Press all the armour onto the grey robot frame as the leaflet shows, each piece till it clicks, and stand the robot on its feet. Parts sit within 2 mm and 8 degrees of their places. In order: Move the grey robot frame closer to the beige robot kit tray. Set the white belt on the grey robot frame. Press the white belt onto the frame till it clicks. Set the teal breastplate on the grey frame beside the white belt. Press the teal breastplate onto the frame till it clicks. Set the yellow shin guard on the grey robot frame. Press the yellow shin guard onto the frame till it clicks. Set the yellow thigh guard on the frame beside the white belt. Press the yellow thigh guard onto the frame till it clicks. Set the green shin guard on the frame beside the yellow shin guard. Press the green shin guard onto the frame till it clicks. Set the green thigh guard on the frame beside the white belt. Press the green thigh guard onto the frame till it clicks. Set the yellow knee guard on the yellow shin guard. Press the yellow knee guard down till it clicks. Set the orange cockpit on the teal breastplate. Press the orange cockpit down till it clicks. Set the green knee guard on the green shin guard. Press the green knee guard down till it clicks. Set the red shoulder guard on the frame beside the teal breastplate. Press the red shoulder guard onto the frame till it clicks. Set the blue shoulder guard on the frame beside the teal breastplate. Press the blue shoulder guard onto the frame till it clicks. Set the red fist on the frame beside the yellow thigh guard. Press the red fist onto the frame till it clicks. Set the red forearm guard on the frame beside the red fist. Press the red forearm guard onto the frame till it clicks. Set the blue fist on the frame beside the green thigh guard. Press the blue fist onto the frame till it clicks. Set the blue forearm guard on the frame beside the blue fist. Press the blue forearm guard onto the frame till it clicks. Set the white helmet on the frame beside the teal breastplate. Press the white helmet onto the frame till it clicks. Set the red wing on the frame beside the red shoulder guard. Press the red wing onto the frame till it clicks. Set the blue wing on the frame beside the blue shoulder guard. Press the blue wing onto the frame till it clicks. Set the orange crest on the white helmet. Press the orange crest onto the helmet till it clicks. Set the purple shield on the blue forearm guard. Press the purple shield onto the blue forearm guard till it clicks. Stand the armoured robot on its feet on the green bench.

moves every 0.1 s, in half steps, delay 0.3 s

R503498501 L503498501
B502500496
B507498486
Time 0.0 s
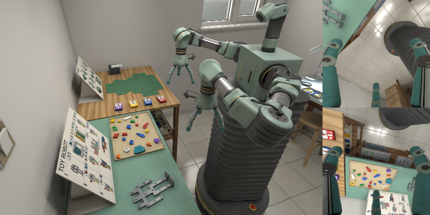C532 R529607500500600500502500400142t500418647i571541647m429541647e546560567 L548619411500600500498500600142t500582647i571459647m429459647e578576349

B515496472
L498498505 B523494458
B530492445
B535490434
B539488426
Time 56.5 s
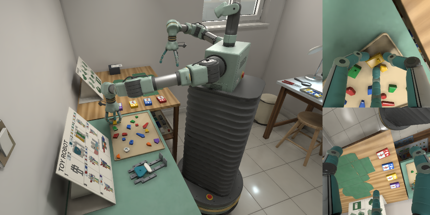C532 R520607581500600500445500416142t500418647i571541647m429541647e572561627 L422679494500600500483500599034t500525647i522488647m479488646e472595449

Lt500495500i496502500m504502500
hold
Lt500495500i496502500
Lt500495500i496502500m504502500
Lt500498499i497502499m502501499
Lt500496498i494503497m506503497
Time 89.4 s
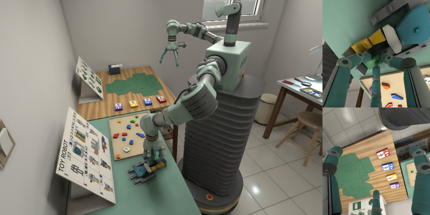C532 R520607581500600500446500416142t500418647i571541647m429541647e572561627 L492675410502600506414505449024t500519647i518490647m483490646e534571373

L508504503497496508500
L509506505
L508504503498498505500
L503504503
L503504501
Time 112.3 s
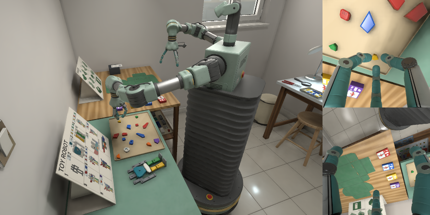C532 R520607582500600500445500416142t500418647i571541647m429541647e572561627 L432668493501600500471500404023t500520646i517490647m483490647e475599436

hold
hold
hold
L503508501
L503520503500502500500
L503530501
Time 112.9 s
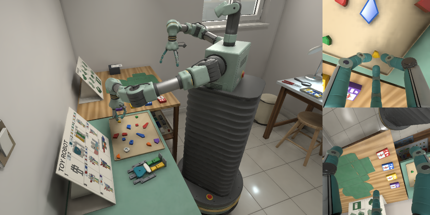C532 R520607581500600500446500416142t500418647i571541647m429541647e572561627 L430673496500600500473500404023t500520646i517490647m483490647e475603442

L504530500
L504526500
L504518500
hold
hold
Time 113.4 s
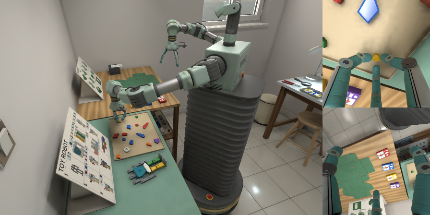C532 R520607581500600500445500416142t500418647i571541647m429541647e572561627 L430677497500600500472500404023t500520646i517490647m483490647e475605444

L502498499
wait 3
Lt500496500i496503500m505503500
hold
Lt500496500i495503500
Lt500496500i495503499m505503499
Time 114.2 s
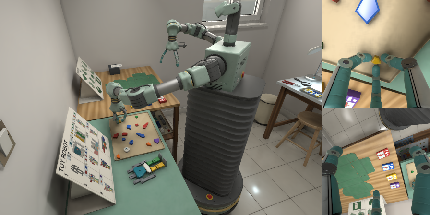C532 R520607581500600500446500416142t500418647i571541647m429541647e572561627 L430679497500600500473500404022t500520646i517490647m484490647e475606444

Lt500501500i499500499m505503499
Lt500497499i496502498m505503498
Lt500496498i494503497m506504497
Li494503497m504502497
L504496500t500497499i495503498
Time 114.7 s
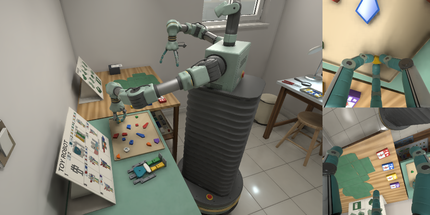C532 R520607581500600500445500416142t500418647i571541647m429541647e572561627 L430679497500600500472500404014t500516647i513493647m488493647e475606444

L504492500
L504484500
L502472499
L502470499
hold
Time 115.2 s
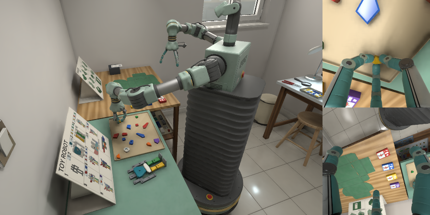C532 R520607581500600500446500416142t500418647i571541647m429541647e572561627 L430679497500600500472500404013t500516647i513493647m488493646e475606444

hold
hold
hold
L507478497500508500500t500496498
L511458489500516500500
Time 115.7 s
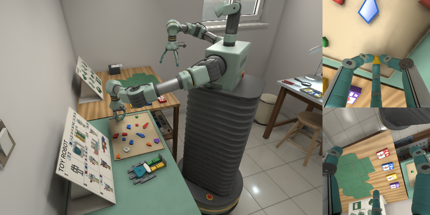C532 R520607581500600500446500416142t500418647i571541647m429541647e572561627 L430676497500600500473500404013t500516647i513493647m489493646e475604443

L524440469498534501500i495503497
L541436445498548501500
L556446422498562501500i494503497
L569460407499570498500
L575476400499576498500t500496498
L576486397497578499500i495504497
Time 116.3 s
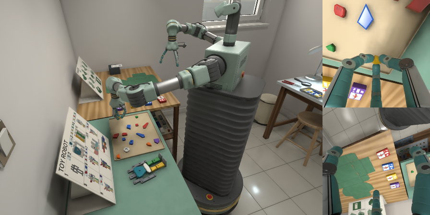C532 R520607581500600500446500416142t500418647i571541647m429541647e572561627 L431670494500600500463500407013t500515646i513493647m488493646e475600437

L578494397497582499500
L578496397497586499500
L579496394497590499500
L577498395497594499500
L577496395498596501500
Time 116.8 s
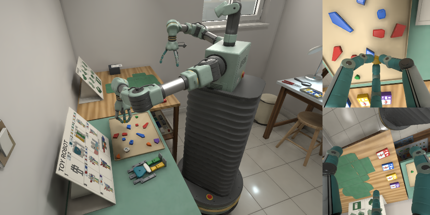C532 R520607581500600500446500416142t500418647i571541647m429541647e572561627 L445664474499600499421498439013t500515646i513493646m488493646e483593415

L577498395498598501500
L579496394498600501500
L579496394498600501500
L579496394498598501500
L577496395498596501500
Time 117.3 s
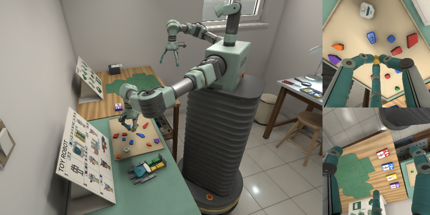C532 R520607581500600500446500416142t500418647i571541647m429541647e572561627 L460664454498600498400498498013t500515646i513493646m488493646e496587396

L577498395499594503500e602448437
L577498395501592502500
L577498395501588502500
L578498397501584502500
L577502395501580502500
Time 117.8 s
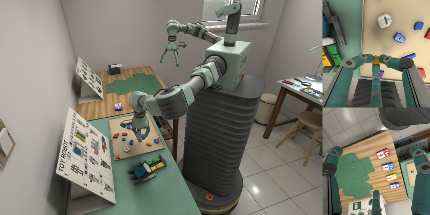C532 R520607581500600500446500416142t500418647i571541647m429541647e572561627 L475664433496600499420497560013t500515646i513493646m488493646e515577381

L574508398501576502500e592444477
L568520405501572502500
L560530417501566502500
L545538439500550500500
L529538463498532501500
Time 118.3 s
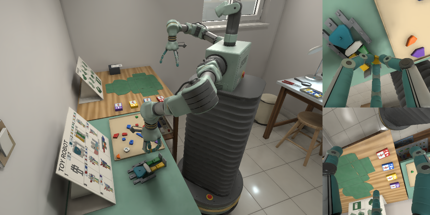C532 R520607581500600500445500416142t500418647i571541647m429541647e572561627 L488665415495600502460496591013t500515646i513493646m488493646e536565373

L515528483498516501500
hold
hold
hold
hold
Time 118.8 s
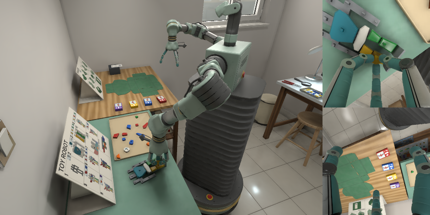C532 R520607581500600500446500416142t500418647i571541647m429541647e572561627 L498672401495600504496496600013t500515646i513493646m488493646e541561372

L503500501501496497500
L503504501500494494500
L500506500
L500506500
L500506500
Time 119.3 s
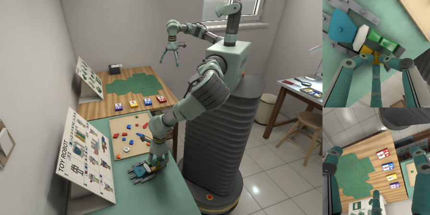C532 R520607581500600500446500416142t500418647i571541647m429541647e572561627 L498672401495600504497496600013t500515646i513493646m488493646e541562373

L503504501
L504504500
hold
Li494503498
hold
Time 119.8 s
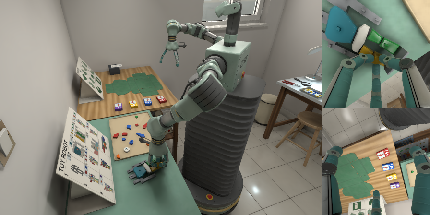C532 R520607581500600500446500416142t500418647i571541647m429541647e572561627 L498674401498600504494496600013t500515646i513493646m488493646e539563373

hold
L503496501t500498499i497502498m502501499
Lt500501500i500500499m500501500
Lt500502500i501499500m499499500
Lt500502500i502499500m498499500
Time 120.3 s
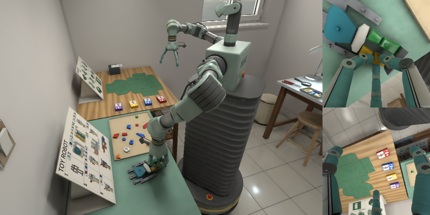C532 R520607581500600500446500416142t500418647i571541647m429541647e572561627 L498675401498600504494496600013t500515646i513493647m488493646e538563373

hold
hold
L502494499i501499500m498499500
L502490499
L502484499
